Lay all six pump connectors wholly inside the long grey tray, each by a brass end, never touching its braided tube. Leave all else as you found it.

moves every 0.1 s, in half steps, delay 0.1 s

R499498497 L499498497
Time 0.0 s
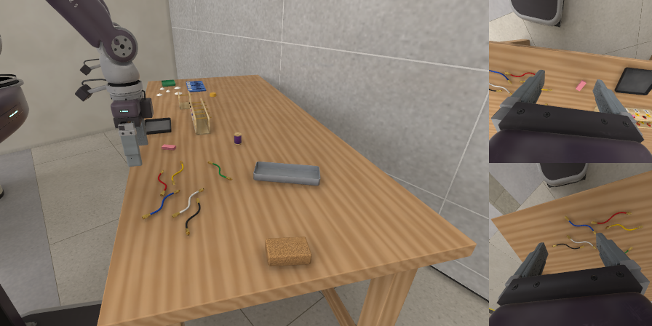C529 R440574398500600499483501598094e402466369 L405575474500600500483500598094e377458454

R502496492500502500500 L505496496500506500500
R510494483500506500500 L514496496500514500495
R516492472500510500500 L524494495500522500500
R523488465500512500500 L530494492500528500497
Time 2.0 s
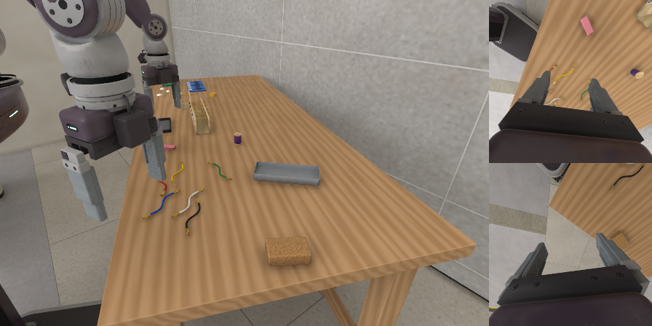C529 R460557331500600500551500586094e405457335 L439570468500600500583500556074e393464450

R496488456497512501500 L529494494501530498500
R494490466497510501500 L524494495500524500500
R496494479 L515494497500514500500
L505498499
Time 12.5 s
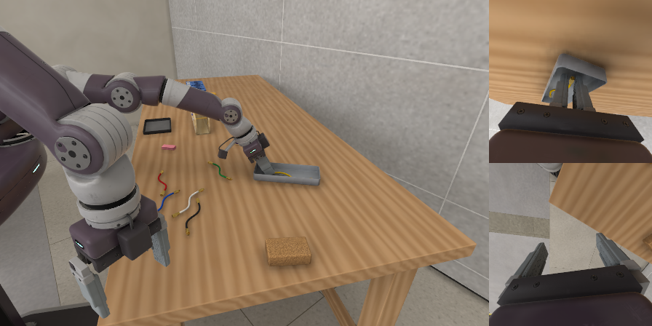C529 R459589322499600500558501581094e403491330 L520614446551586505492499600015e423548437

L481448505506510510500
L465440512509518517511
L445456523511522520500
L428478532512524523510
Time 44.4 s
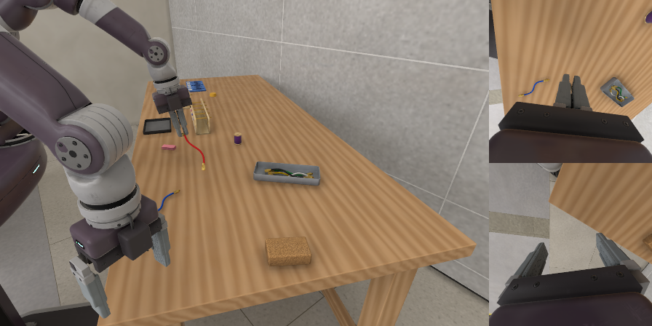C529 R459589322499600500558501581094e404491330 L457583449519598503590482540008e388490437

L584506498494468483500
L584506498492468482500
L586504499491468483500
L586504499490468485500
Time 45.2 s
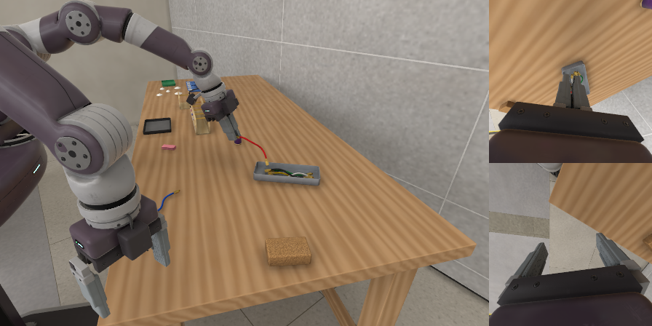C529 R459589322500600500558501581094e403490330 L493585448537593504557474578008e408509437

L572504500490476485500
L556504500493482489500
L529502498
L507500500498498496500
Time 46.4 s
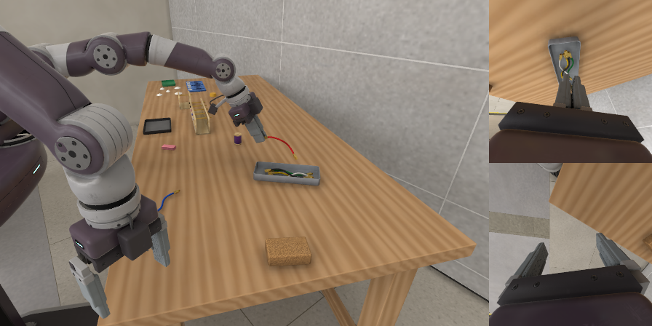C529 R459589322499600500558501581094e403490330 L512587448546589505535476591008e418525437

hold
hold
hold
hold
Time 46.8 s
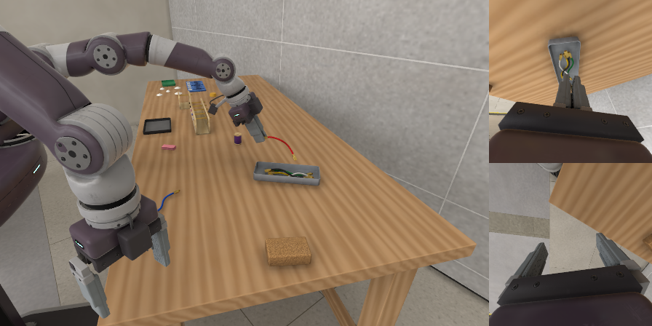C529 R459589322499600500558501581094e403490330 L512587448546589505535476591008e418525437

L510516499498498499500
L524532498498496499500
L534542497498496492500
L535548495496496486500
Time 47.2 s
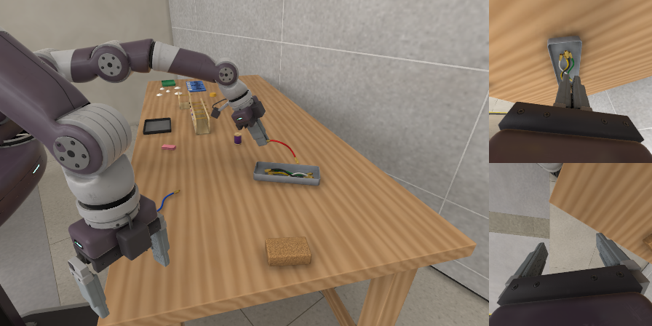C529 R459589322500600500558501581094e403490330 L515590448546589505534477591008e420532437

L524554495498494487500
L508556498497494494500
L487558499497496505500
L472554500497498512500
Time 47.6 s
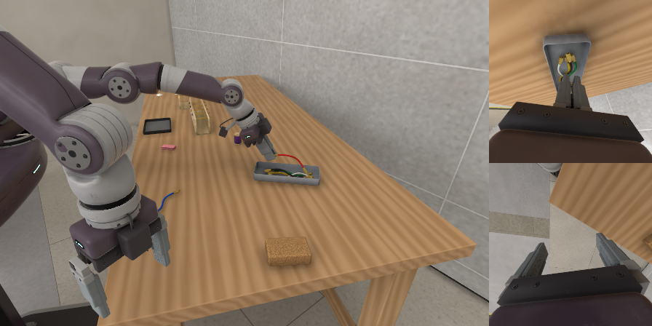C529 R459589322499600500558501581094e403490330 L521602447551586505529477593008e423544437

L475542499499498509500
L486526501
L493512500500500500500
L496506500499502502507
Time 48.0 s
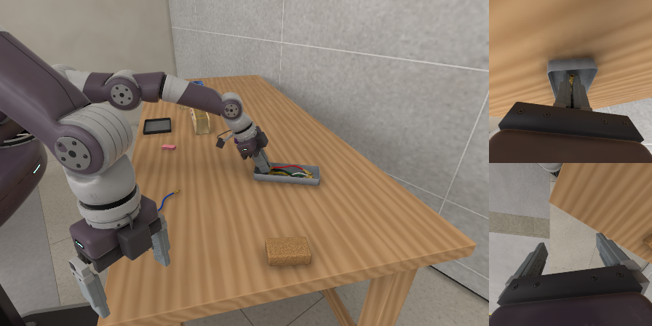C529 R459589322499600500558501581094e403490330 L517612447546589505529480594008e423547437

hold
L497496501
L496480500500498500500
L492460498497494501510
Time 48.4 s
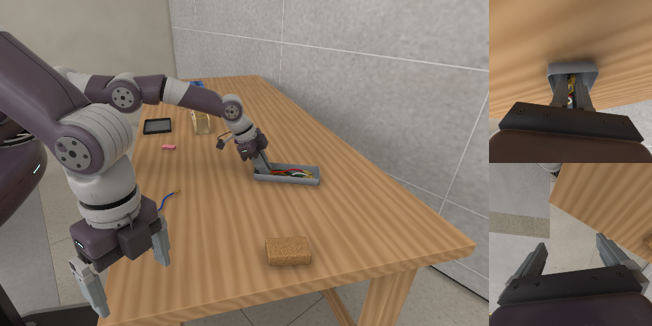C529 R459589322499600500558501581094e403490330 L517613447545589504530480593015e423549437

L471446486493486505500
L447440469487478511514
L423460453483472513500
L411484443484470516511
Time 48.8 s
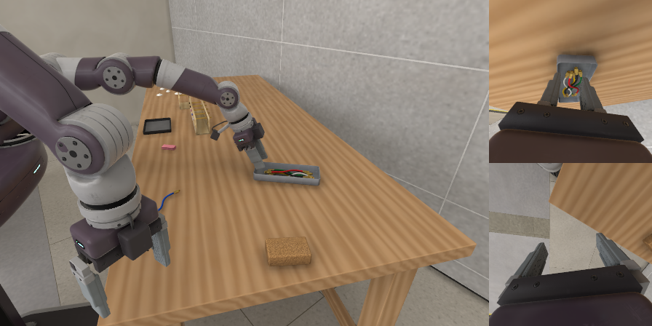C529 R459589322499600500558501581094e403490330 L511603443542591504520487597039e420533435

L406498443484470516500
L406502443485470517500
L405502440487470518500
L405502440488470516500
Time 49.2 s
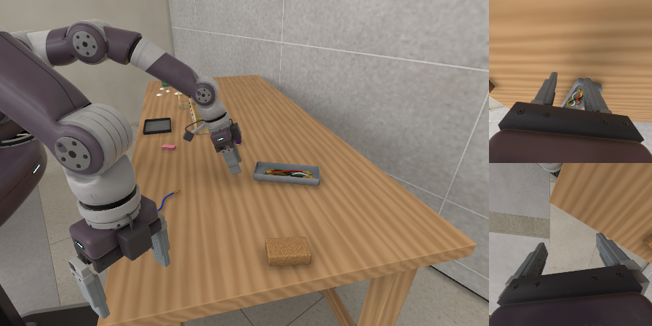C529 R459589322499600500558501581094e404491330 L492602431532595501498500600050e412516430

L406502443488470516500
L406502443490470517500
L407502441492470518500
L409502442494468518500
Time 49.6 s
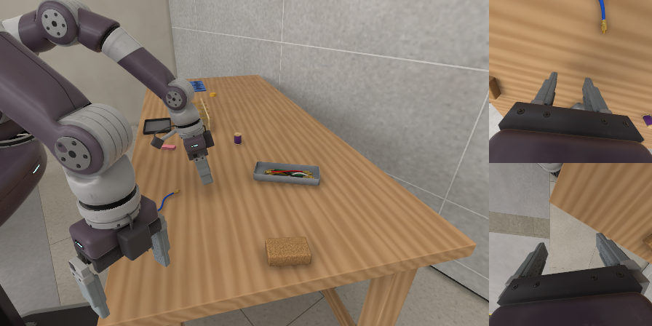C529 R459589322499600500558501581094e404491330 L472602417521598499474507596050e403506423

L406504443494468518500
L406504443494468518500
L408510444499468518500
L413516447500470516500
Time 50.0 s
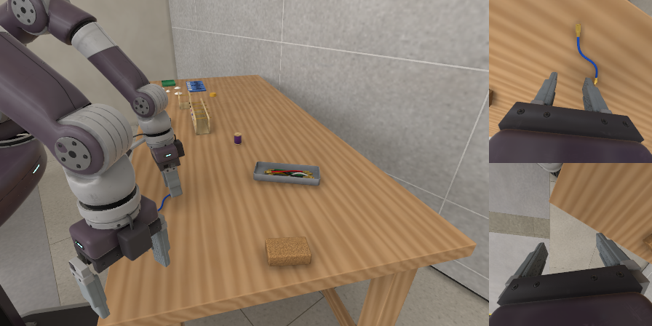C529 R459589322499600500558501581094e404491330 L452603404510599498451506587050e396500417

L428518458502476513500
L447516469501484510500
L469508482500492504500
L489502496
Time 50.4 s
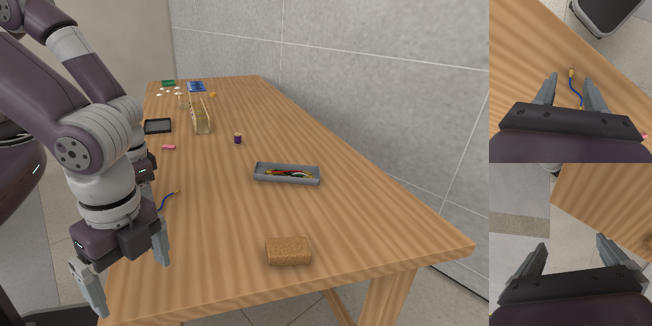C529 R459589322499600500558501581094e404491330 L437607394501600501435500576050e392499411

L497500501499500502500
hold
hold
L497514501500498500474
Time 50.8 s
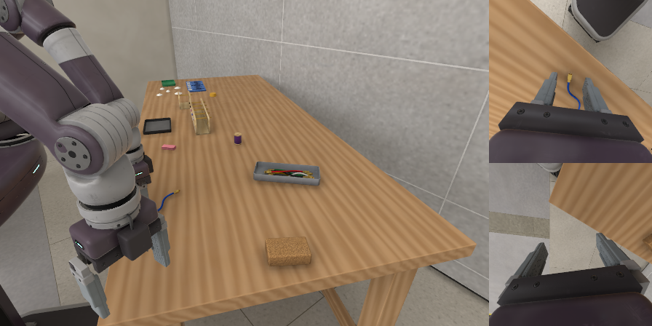C529 R459589322499600500558501581094e404491330 L435608394500600500435500576050e392499410

L496530500500496500500
L497534501
L497532501
L497524501
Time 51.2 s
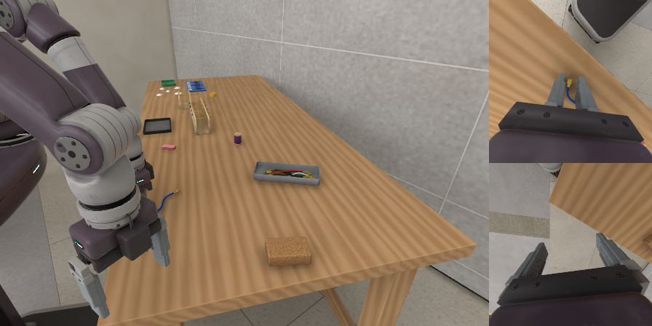C529 R459589322499600500558501581094e404491330 L435613394500600501433499575024e394502409

L497514501
hold
L499500502
L499500502500500500483
